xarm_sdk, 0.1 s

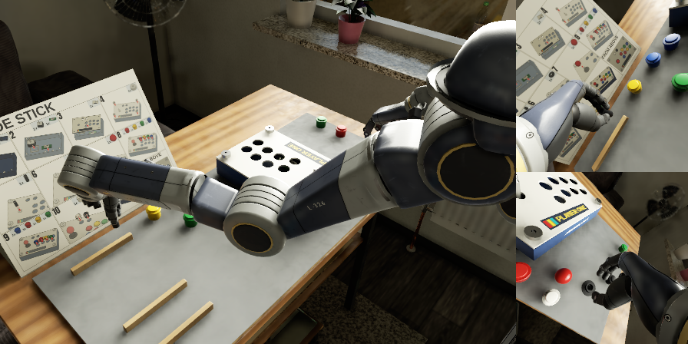R 363 -285 66, 0 -1 -100, 99 11 0, 33, tips 15 23 124, 24 71 125, 7 70 125, -10 40 66, -21 39 60. L 631 351 71, 0 0 -100, -88 47 0, 6, tips 15 -36 124, 24 -56 125, 6 -58 125, -10 -40 59, -21 -39 53. Base. Camera -35 630 715, 53 -58 -62, -73 -68 2
right.set_servo_cartesian([363.3, -284.5, 66.0, -179.8, 0.5, 96.4])
right.set_gripper_position(290)
right.move_thumb(15.2, 22.9, 124.2)
right.move_index(24.1, 70.7, 125.1)
right.move_middle(6.7, 70.5, 125.1)
right.move_ring(-9.8, 40.3, 66.1)
right.move_little(-21.1, 39.0, 59.8)
left.set_servo_cartesian([631.5, 350.9, 71.1, 179.8, -0.1, -117.8])
left.set_gripper_position(52)
left.move_thumb(14.9, -36.2, 124.2)
left.move_index(24.3, -56.1, 125.1)
left.move_middle(6.0, -58.1, 124.7)
left.move_ring(-9.5, -39.7, 58.9)
left.move_little(-21.0, -39.2, 53.5)
base.move(0.0, 0.0, 0.0)

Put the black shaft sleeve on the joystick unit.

right.set_gripper_position(294)
right.move_thumb(15.4, 22.6, 124.2)
right.move_index(23.7, 71.1, 124.9)
right.move_middle(6.7, 70.4, 125.2)
right.move_ring(-9.8, 40.5, 65.6)
right.move_little(-21.2, 39.4, 59.5)
left.set_servo_cartesian([631.9, 351.2, 78.1, 180.0, -0.2, -117.7])
left.set_gripper_position(0)
left.move_thumb(15.9, -44.2, 122.0)
left.move_index(22.3, -51.1, 124.1)
left.move_middle(6.2, -54.7, 123.3)
left.move_ring(-9.5, -40.7, 57.3)
left.move_little(-20.8, -40.1, 52.2)
base.move(-0.1, -0.1, 0.0)
